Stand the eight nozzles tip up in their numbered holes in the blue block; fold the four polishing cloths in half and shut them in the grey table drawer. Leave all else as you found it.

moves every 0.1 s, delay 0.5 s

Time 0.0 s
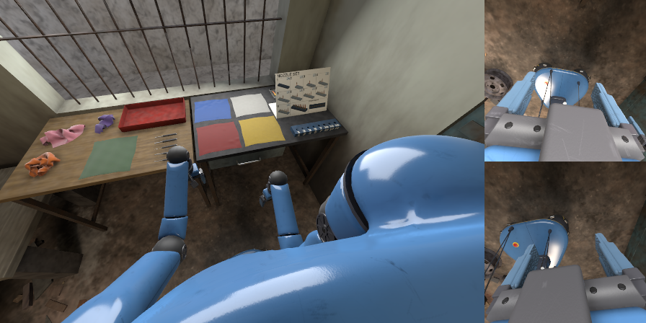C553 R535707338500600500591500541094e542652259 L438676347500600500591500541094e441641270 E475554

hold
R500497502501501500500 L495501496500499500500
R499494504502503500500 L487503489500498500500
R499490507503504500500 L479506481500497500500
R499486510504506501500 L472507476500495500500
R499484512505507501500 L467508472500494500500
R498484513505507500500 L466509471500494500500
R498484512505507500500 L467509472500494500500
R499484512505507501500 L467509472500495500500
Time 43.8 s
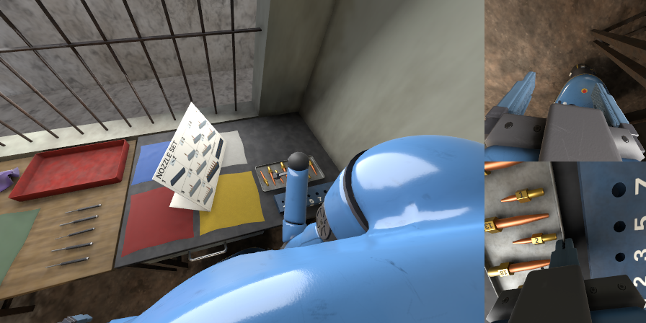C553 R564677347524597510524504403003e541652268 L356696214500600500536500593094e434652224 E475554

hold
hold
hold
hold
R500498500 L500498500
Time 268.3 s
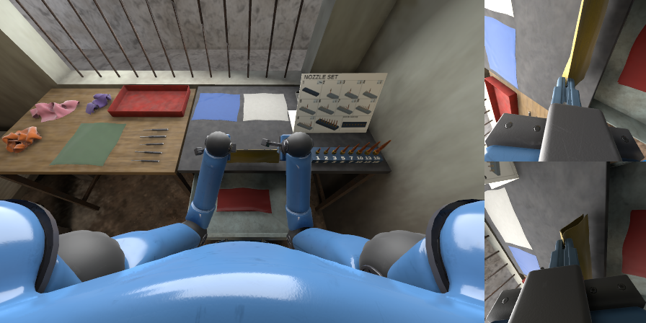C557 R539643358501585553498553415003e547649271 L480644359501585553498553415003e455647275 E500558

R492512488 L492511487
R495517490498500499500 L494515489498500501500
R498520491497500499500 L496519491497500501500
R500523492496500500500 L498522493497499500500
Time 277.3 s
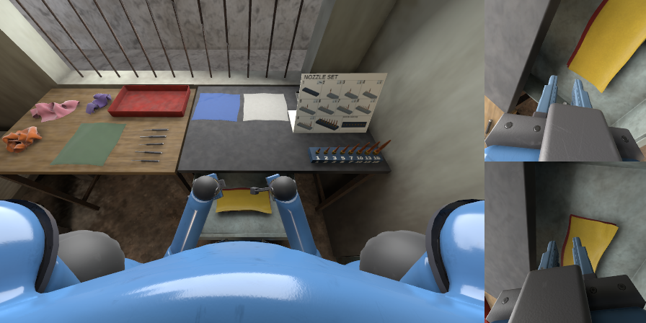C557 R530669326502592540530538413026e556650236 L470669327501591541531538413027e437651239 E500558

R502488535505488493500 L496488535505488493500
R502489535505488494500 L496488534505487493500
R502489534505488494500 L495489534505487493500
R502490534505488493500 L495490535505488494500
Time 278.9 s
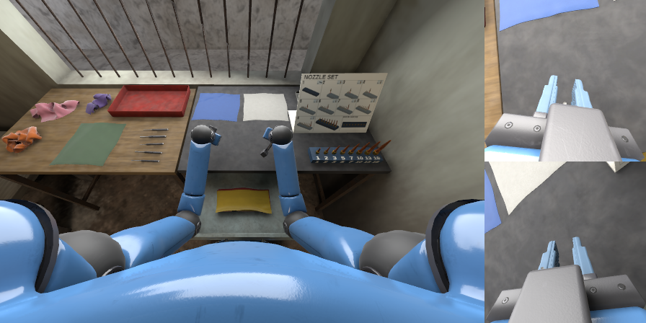C557 R534657391502577564592524468026e545646281 L461657392502577563592524468027e448646282 E500558

R500504535503492493500 L495503535502492494500
R500504534502493494500 L496505535502493494500
R500506534502495495500 L498507534502495496500
R500508534502496496500 L499508533502496497500
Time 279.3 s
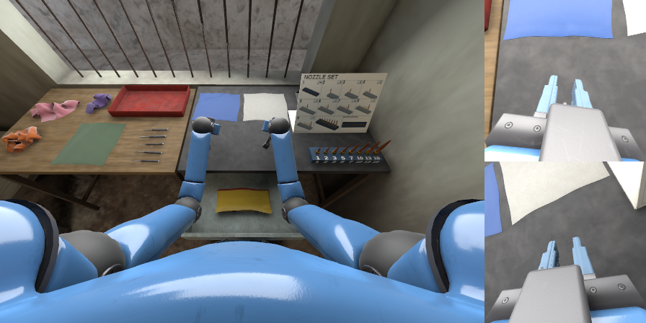C557 R535658407501574567597514482026e545641291 L459659408501575567597514483027e449641292 E500558

R500510533501497498500 L499509534501497497500
R500510533501498498500 L500510533501498498500
R499512530501498498500 L500512530501499499500
R499514526 L500514526501499499500
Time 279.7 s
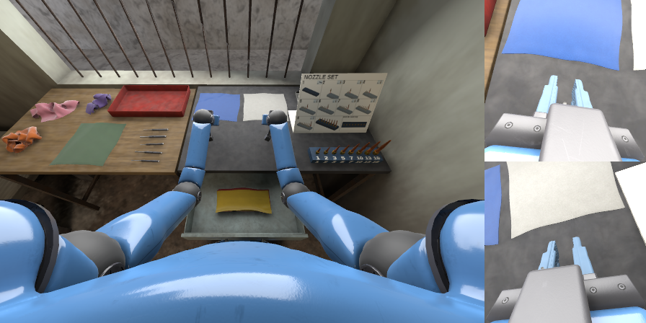C557 R535660423501572569600505493026e544634302 L457661424501572569600505494027e449634304 E500558

R500514518 L501513519
R500512510500500500500 L501512511
R500508504 L501508504
hold
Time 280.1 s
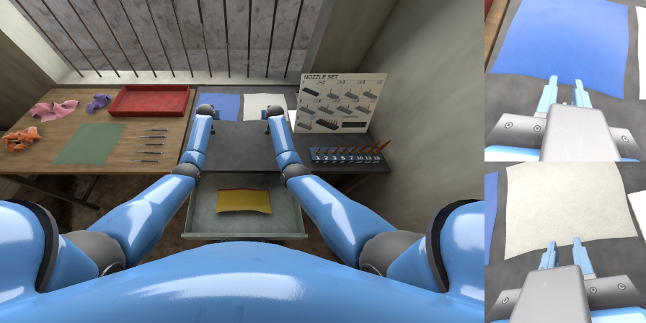C557 R535665438501571571600501498026e543623315 L457665439500571570600501498027e449622316 E500558

hold
hold
hold
R499502500 L500503500
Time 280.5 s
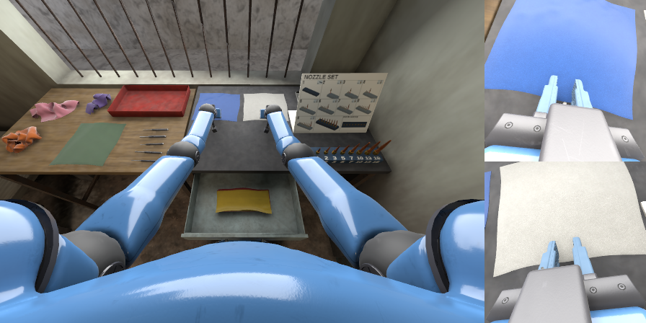C557 R535671445501571571600500499026e543608326 L457671446500571571600500499027e450607327 E500558

R500504500 L500506500
R500503500 L500505500
L500503499
L500504499
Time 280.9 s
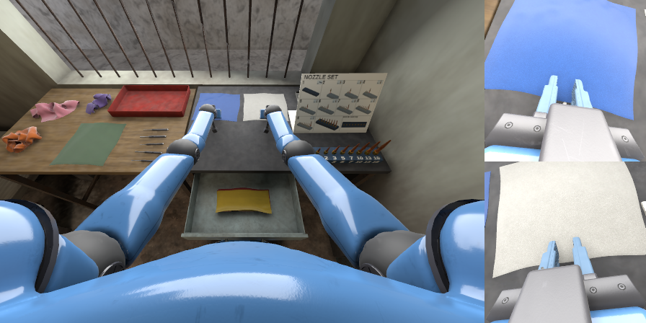C557 R535671445501571571600500499026e542606327 L457671446500571571600501499027e450606329 E500558

L500504499
R500502501
R500503501
hold
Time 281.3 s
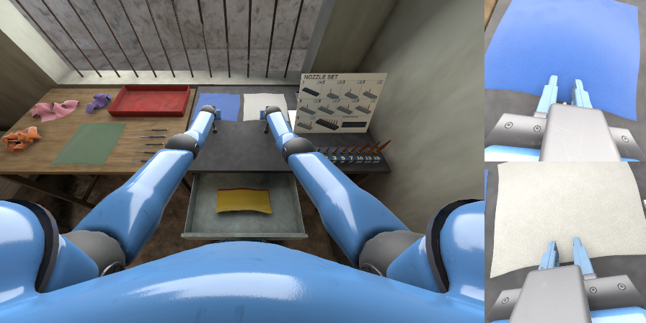C557 R535672445501571571600500499026e542604328 L457672447500570571600501499027e450602331 E500558

R500502500
R500503498 L500504497
R500503496 L500503494
R499504491 L500504490
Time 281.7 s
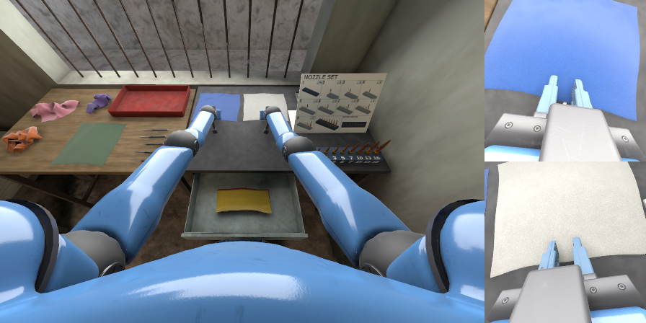C557 R535672445501570571600500499026e542604329 L457673447500570571600501499027e450599332 E500558

R499504486 L500504486
R499504481 L500504481
R499504478 L501505478
R498504477 L501505476
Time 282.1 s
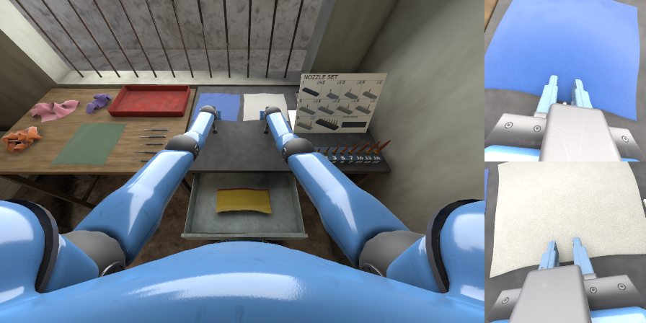C557 R535672445501570571600500499026e542605328 L457672446500570571600501499027e450603330 E500558

R498504476 L500505475498500500500
R498504476 L500505476
R499505478 L500505477
R499505482 L500505481
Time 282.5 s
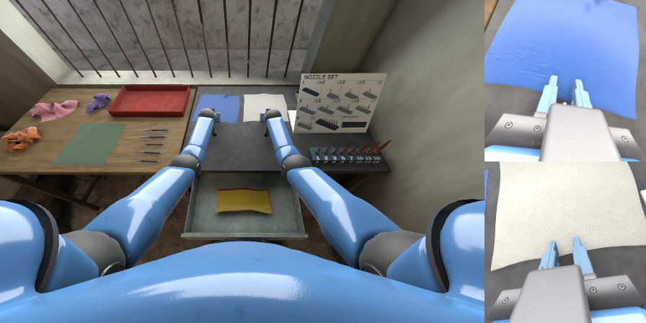C557 R535672439501570572600500499026e543617320 L457672441500570572600500499027e450616322 E500558

R499505486 L500505485
R500504491 L500505491
L500505495
hold
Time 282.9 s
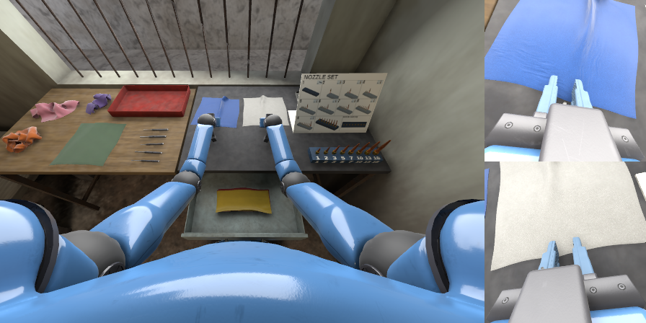C557 R534672430501570572600500499026e543628310 L457672432500570571600500499027e449628311 E500558

hold
R501500499 L504499497
R503495499 L509493498498501500500
R507490501 L517488501499502500500
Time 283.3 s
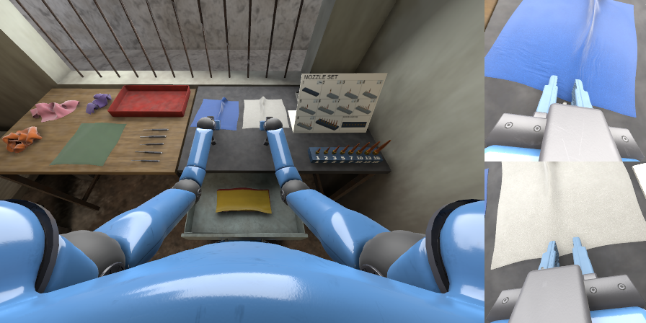C557 R534672426501570572600500499026e543632305 L457672427500570572600500499027e449632306 E500558

R510487503 L525487502500503500500
R513489506 L530491502500504500500
R516493506 L531494503499504500500
R518495507 L531495504499504500500
R518496507 L531496504500504500500
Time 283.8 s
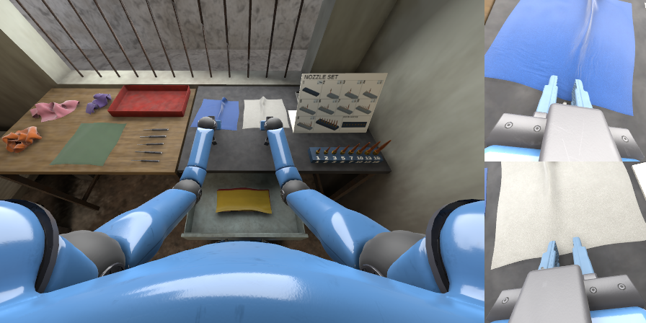C557 R534672425501570571600500499026e544633304 L459671426501571571600500499027e450632305 E500558

R517497507 L532497503500504500500
R517499506499500500500 L532499502500504500500
R518501506 L532501503500504499500
R518503506 L532503503500504499500
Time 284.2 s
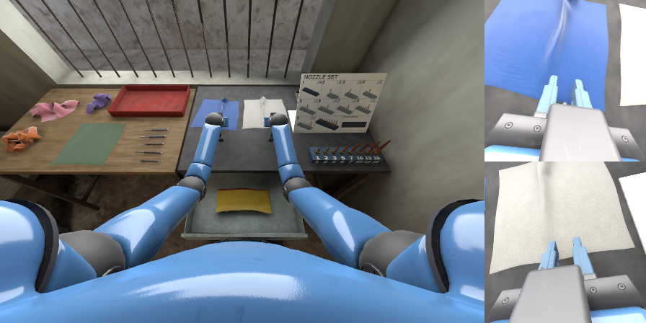C557 R540667427501571571600500499026e546631306 L471667428504571570600500494027e454630308 E500558

R517504507 L531503504500504500500
R517504507 L531505503500504500500
R514508505 L530507503500504500500
R511512503 L526510502500503500500
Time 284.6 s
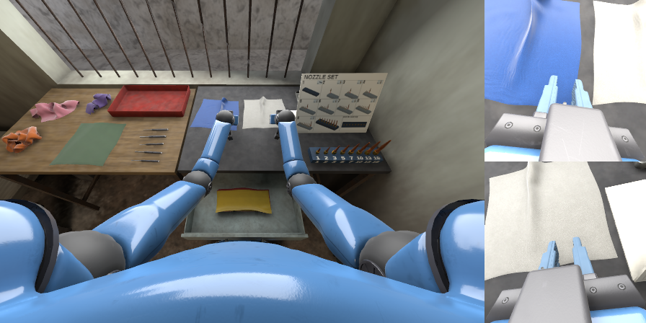C557 R548666430501571570600500499026e549629309 L485666429508571569599501488027e459626311 E500558

R507510502 L518510501500502500500
R504507501 L510509501
R501504500 L504505500
hold
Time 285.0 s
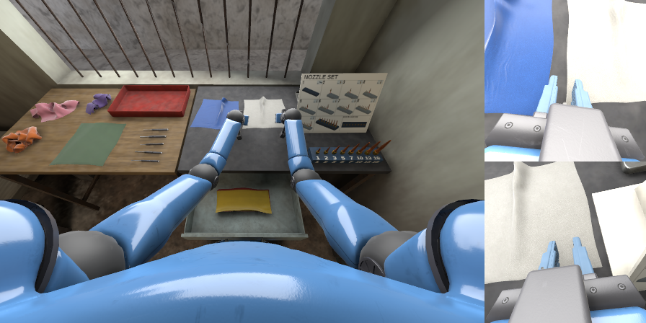C557 R555668433501571570600500499026e552626312 L499668431513571569598500482027e466620315 E500558

R500501500 L500502500
R500501500499500500500
hold
R500502500
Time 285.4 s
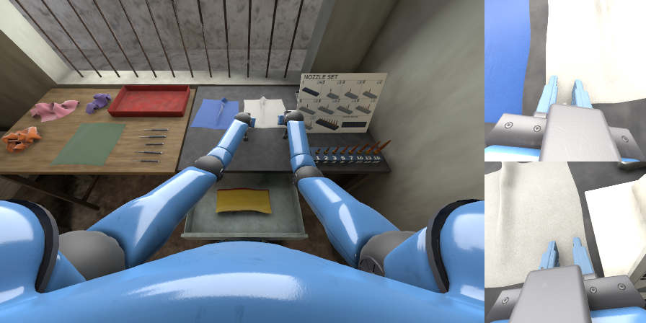C557 R559672435501571570600500499026e554624314 L508673431515572568598500479027e470614319 E500558

R500504500 L500504499
R500505500 L500506499
hold
hold
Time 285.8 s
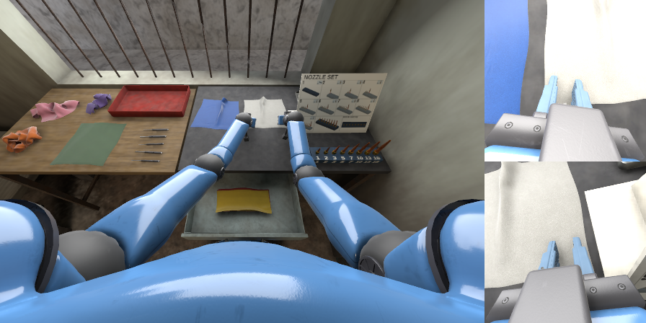C557 R559673435501571570600500499026e554624314 L508673432515571568598500479027e471613319 E500558

hold
hold
R500506500
hold
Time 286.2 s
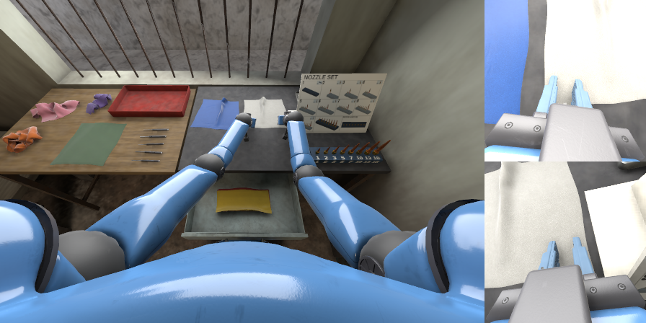C557 R559673435501571570600500499026e554624315 L508673432515571569598500479027e471613320 E500558

R500505497 L500506497
R500505495 L500506495
R500506491 L500506490
R500506485 L499506484
R499505480 L499506481
R500505478 L499506479
R500505479 L499507479
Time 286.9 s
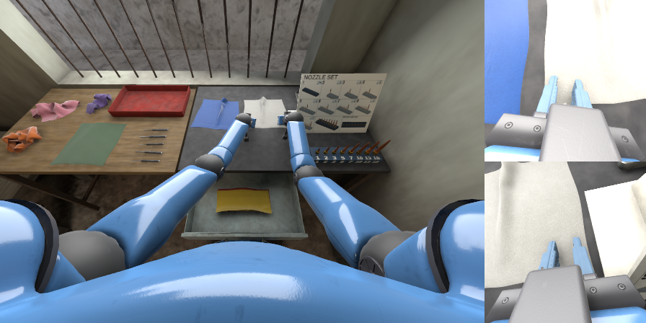C557 R559673435501571571600500499026e554624314 L508673432515571569598500479027e470614319 E500558

R500505480 L498507479
R499505480 L498507479
R499505479 L498507479
R500506478 L499508478497500500500
